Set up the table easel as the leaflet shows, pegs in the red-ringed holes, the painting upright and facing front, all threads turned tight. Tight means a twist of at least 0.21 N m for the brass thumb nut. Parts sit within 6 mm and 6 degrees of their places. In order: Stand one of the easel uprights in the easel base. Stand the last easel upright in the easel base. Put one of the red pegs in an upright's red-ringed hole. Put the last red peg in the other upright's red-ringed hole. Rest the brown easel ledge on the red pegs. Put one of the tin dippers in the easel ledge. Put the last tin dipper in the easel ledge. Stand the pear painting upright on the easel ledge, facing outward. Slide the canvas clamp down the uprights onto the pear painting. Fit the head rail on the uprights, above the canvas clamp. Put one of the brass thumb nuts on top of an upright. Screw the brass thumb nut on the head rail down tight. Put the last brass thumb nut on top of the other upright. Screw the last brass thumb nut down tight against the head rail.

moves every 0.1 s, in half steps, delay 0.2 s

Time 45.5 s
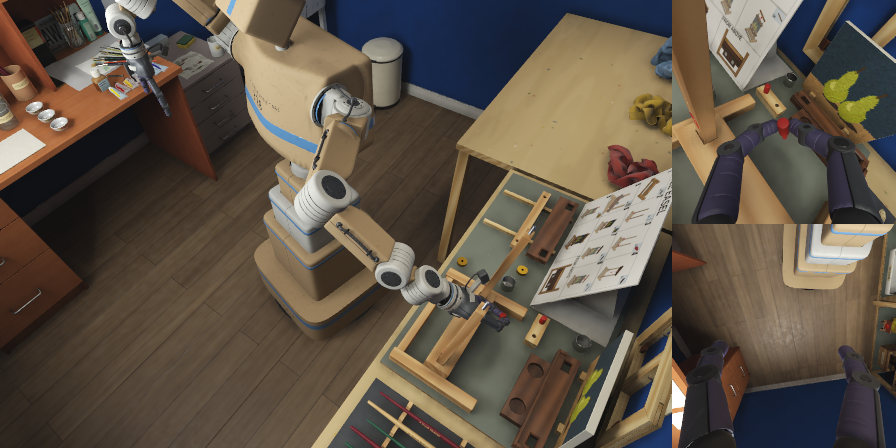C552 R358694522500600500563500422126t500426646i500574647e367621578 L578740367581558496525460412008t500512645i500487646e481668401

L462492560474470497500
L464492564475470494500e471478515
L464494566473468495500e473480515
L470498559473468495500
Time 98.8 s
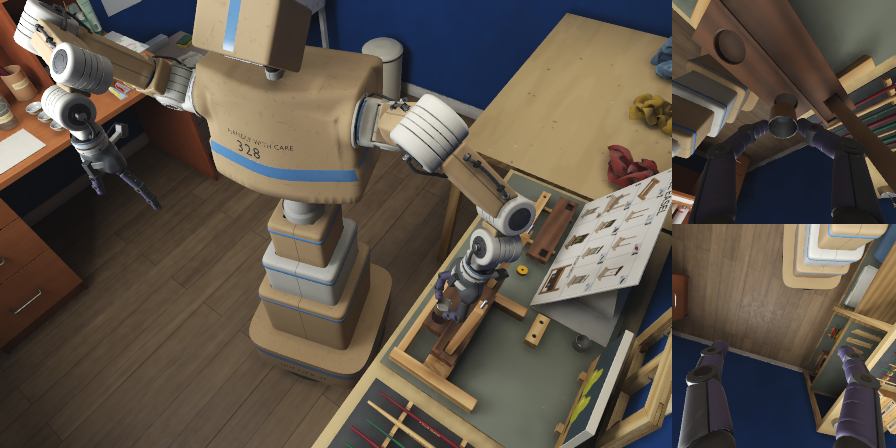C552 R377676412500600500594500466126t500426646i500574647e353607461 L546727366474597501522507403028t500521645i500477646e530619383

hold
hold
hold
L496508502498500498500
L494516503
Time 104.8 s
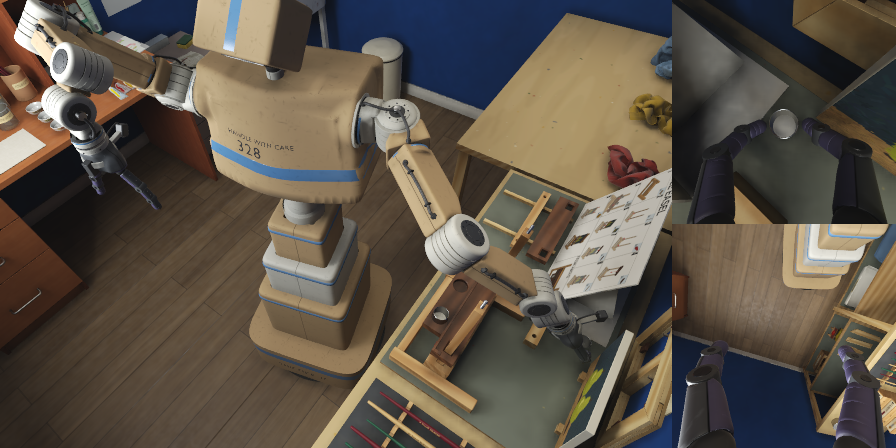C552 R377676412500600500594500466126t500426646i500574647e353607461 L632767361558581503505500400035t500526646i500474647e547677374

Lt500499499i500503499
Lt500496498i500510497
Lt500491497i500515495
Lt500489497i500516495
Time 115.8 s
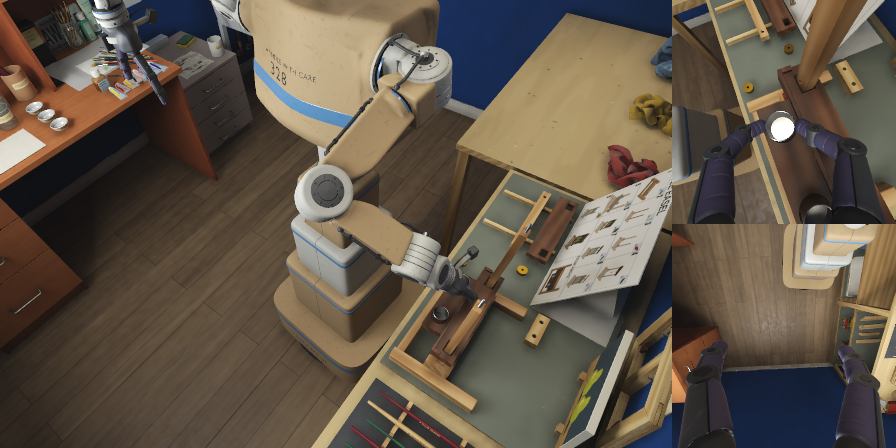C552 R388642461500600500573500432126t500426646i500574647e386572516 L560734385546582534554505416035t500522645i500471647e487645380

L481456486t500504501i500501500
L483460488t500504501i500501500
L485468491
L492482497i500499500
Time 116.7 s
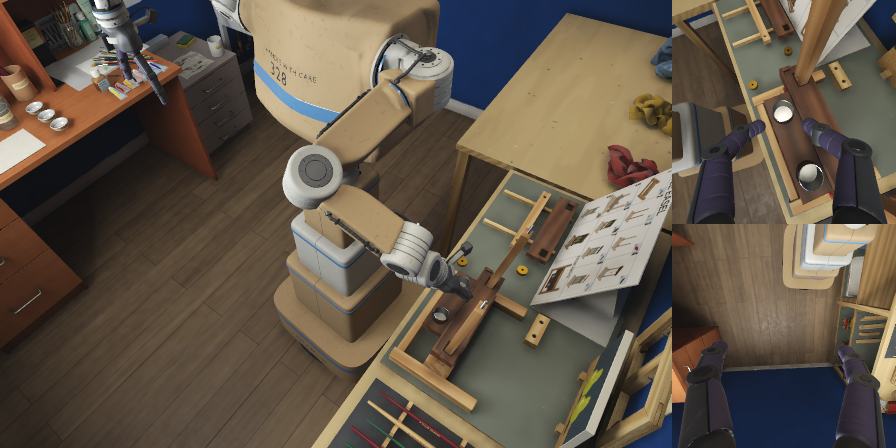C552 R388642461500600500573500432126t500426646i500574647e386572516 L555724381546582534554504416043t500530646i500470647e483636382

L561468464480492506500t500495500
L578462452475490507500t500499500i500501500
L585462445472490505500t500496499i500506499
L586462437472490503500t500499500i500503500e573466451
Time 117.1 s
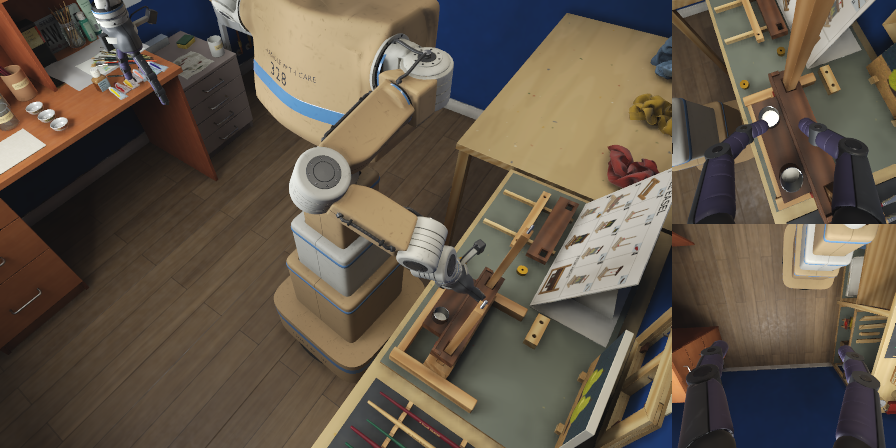C552 R388642461500600500573500432126t500426646i500574647e386572516 L563720375543586527557498418033t500525646i500475647e491633374

L582468432474492501500t500496499i500506499
L577476426478492498500t500501500i500499500
L575482422480492496500i500499500
L572484416479492494500t500501501
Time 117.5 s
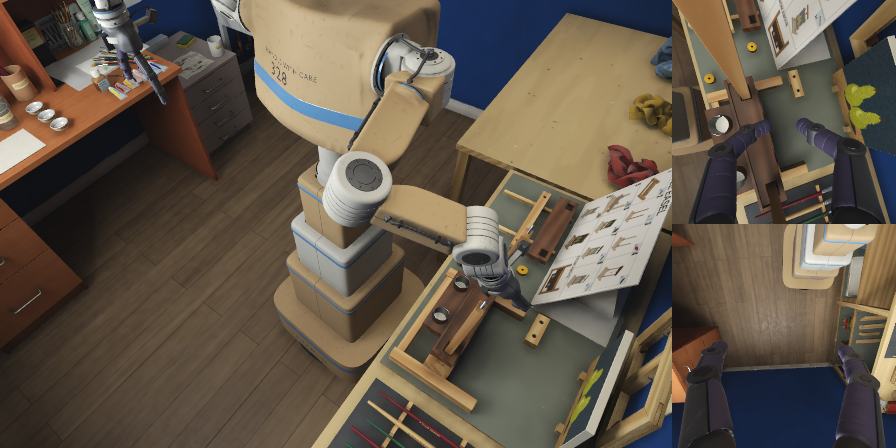C552 R388641461500600500573500432126t500426646i500574647e386572516 L580714361539591514563484424027t500522645i500479646e507627364

L568488415481492492500
L566492415481490492500
L568500419479488490500
L569510425477486488500
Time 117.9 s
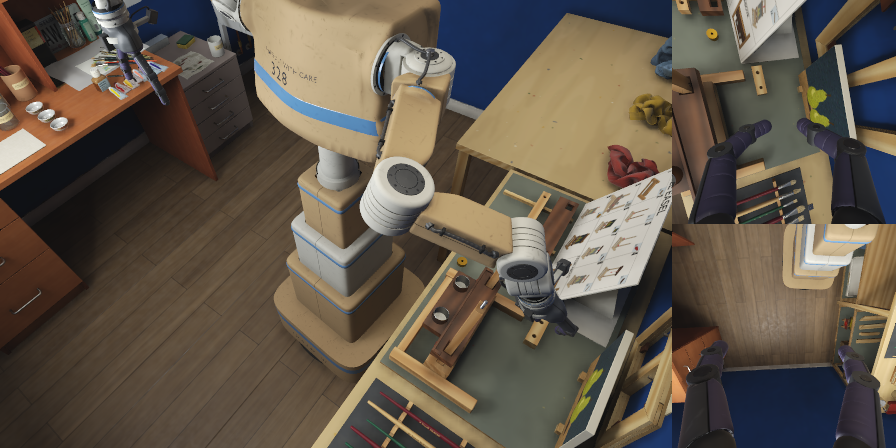C552 R388641461500600500573500432126t500426646i500574647e386572516 L595711343543590505567472431029t500523646i500478646e521627360

L562522440477486488500
L556532452479488490500
L538530474487492493500
L523524490
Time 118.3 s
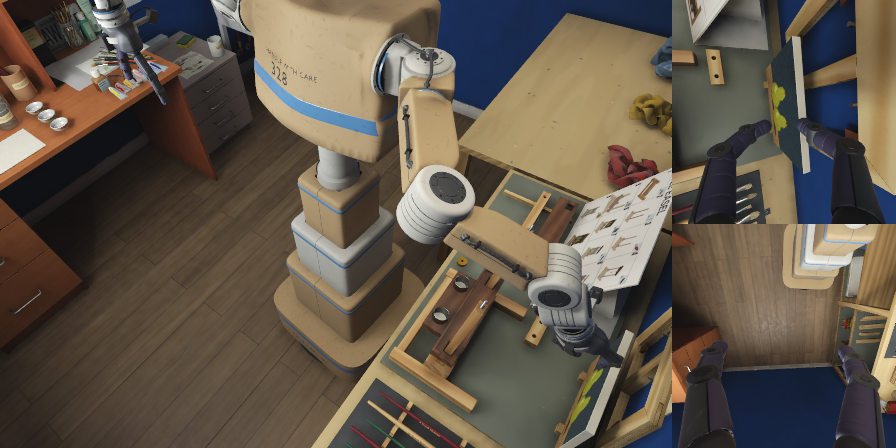C552 R388641461500600500573500432126t500426646i500574647e385572516 L609715329549587497571458443029t500523646i500478646e533632359

L508512501
hold
L498498504498500500500
hold
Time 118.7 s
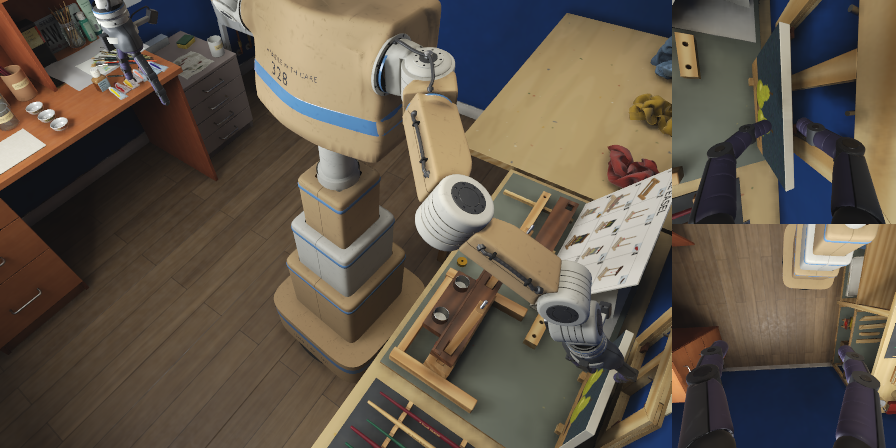C552 R388641461500600500573500432126t500426646i500574647e385572516 L614719326551586495571455446029t500523646i500478646e537635359

hold
hold
hold
hold
L496496504
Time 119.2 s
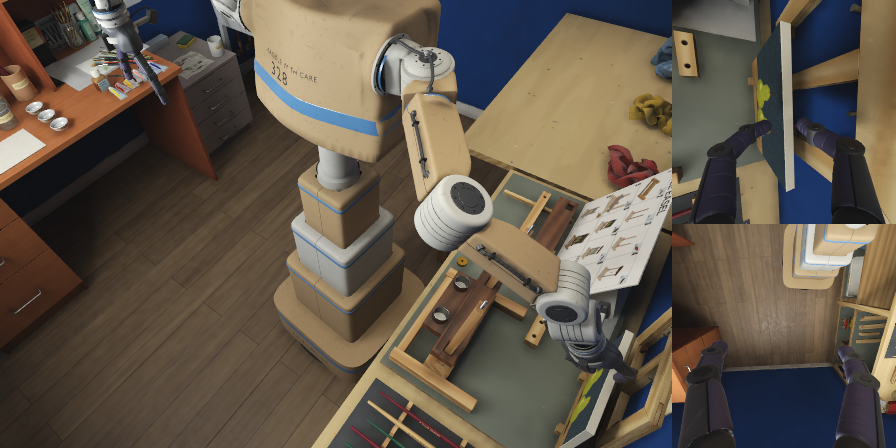C552 R388641461500600500573500432126t500426646i500574647e386572516 L614720326551586495571454447029t500523646i500478646e537635359

hold
hold
hold
L512506503
L524514502500502500500
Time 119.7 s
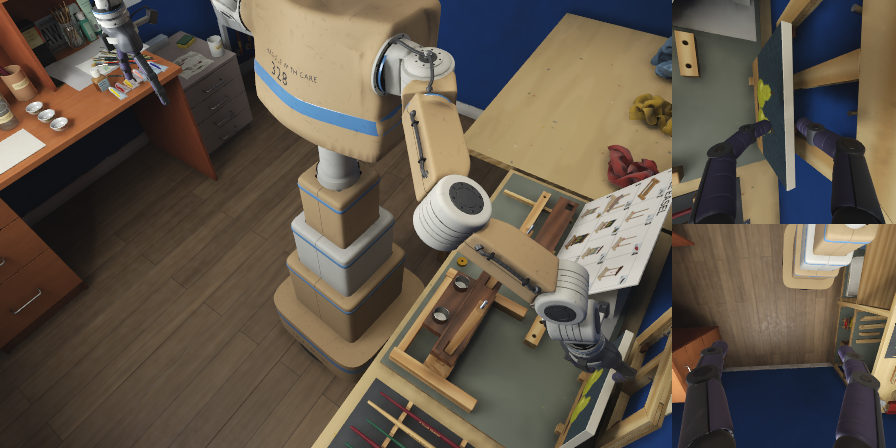C552 R388642461500600500573500432126t500426646i500574647e385572516 L613719326551586495571454447029t500523646i500478646e536635359

L526520501
L520520500498502502500
L510520501
L504518502
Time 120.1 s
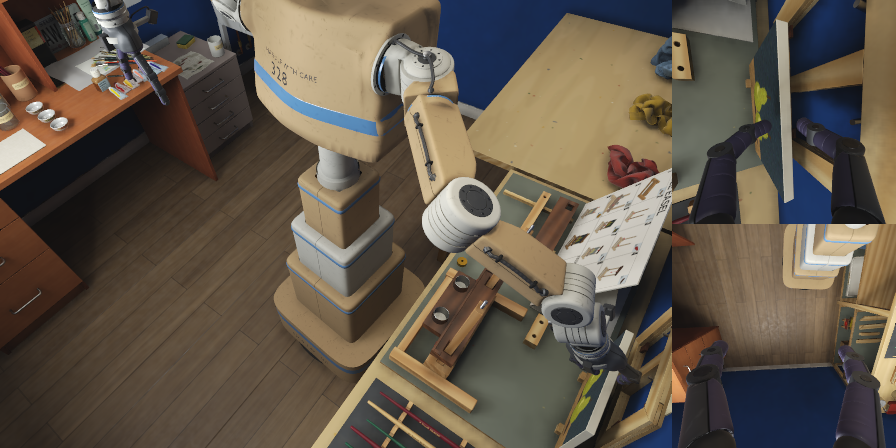C552 R388641461500600500573500432126t500426646i500574647e386572516 L617723326551586494571455446029t500523646i500478646e541637360

L500520502
L500516502t500493500i500505501
L500508504t500488500i500511501
Lt500492500
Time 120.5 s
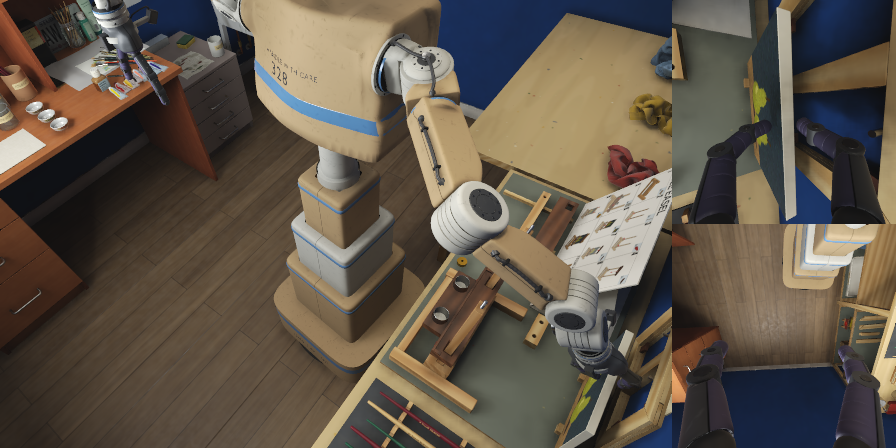C552 R388642461500600500573500432126t500426646i500574647e385572516 L619728325550586494571455446029t500523646i500478646e545641361

L500498502t500494500i500506500
Lt500492496i500510495
Lt500480490i500527486
Lt500471483i500540475
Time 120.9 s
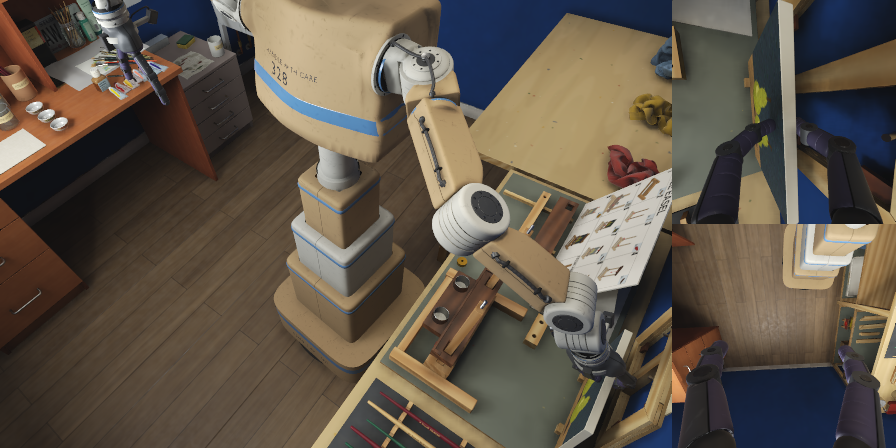C552 R388642461500600500573500432126t500426646i500574647e385572516 L619729325550586494571455446016t500516647i500483648e545641361

Lt500470482i500542472
Lt500469481i500544470
L500494502i500545469
L500482502
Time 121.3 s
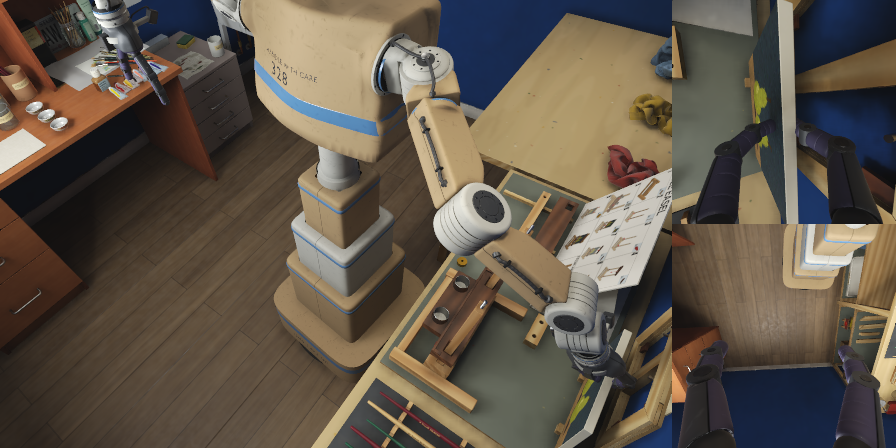C552 R388642461500600500573500432126t500426646i500574647e386572516 L619729325549587494571456446013t500513646i500484647e545641361

L500468504
L499460506
L493460509
L474466523
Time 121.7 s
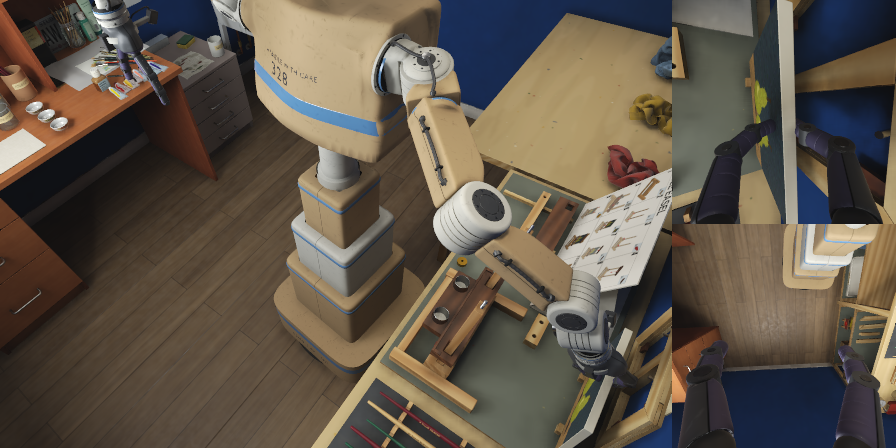C552 R388641461500600500573500432126t500426646i500574647e385572516 L618726325549587494571456446013t500513646i500484647e544638360

L454468539
L442458546
L444442546t500473484i500545469
L456428539
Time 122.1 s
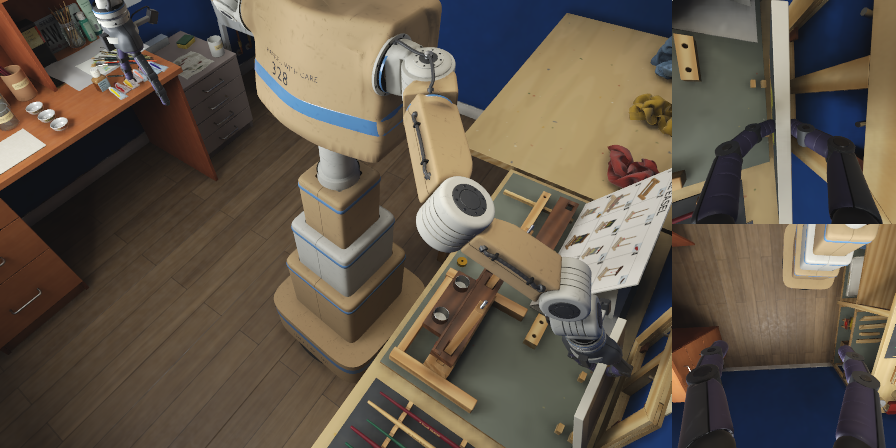C552 R388641461500600500573500432126t500426646i500574647e385572516 L612720330550587493571455446010t500511644i500485646e530633359

L467422529
L476432522
L483450516
L491472509
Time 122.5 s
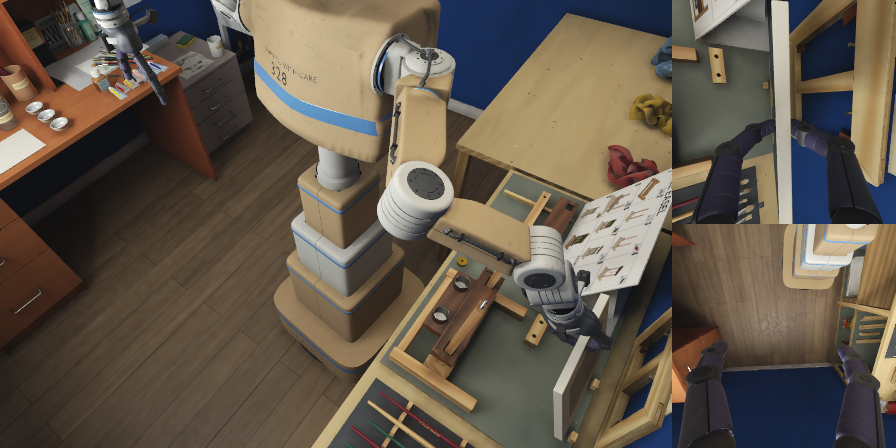C552 R388642461500600500573500432126t500426646i500574647e386572516 L604708336550586493571454446010t500511644i500485646e521626360

hold
hold
hold
hold
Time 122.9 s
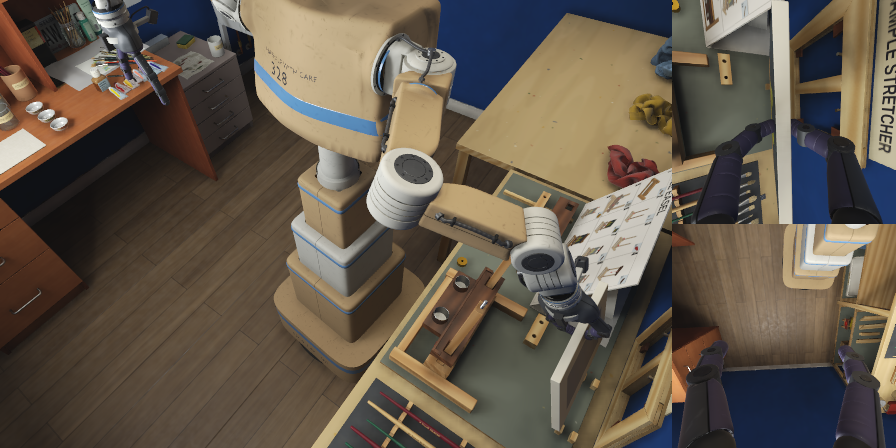C552 R388642461500600500573500432126t500426646i500574647e386572516 L601702338550586493571455446010t500511644i500485646e518622361

L481490492496500504500
L459484476493502511500i500545468
L438476460488504517500
L423472449482506524500
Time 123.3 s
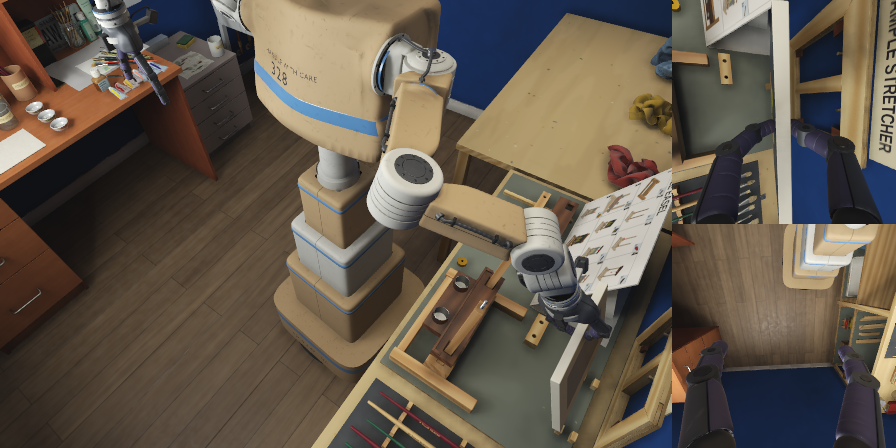C552 R388641461500600500573500432126t500426646i500574647e386572516 L599701337548587492572456447010t500511644i500485646e517620361

L414470442480508526500e493444513
L410472441480508526500e495450513
L412472440480506526500e497456512
L410470441481506528500
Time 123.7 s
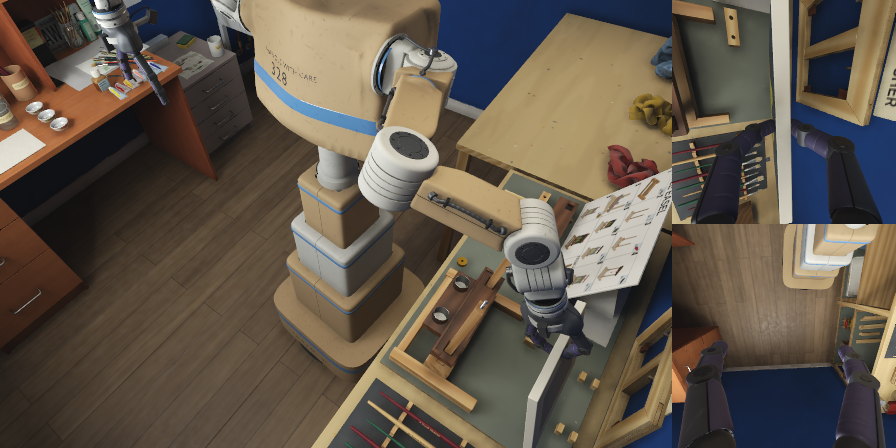C552 R388642461500600500573500432126t500426646i500574647e386572516 L583697325533592480576462448010t500511644i500485646e515609364

L408470443483506528500
L407468449483506528500
L400466466487502527500
L398464488492500525500
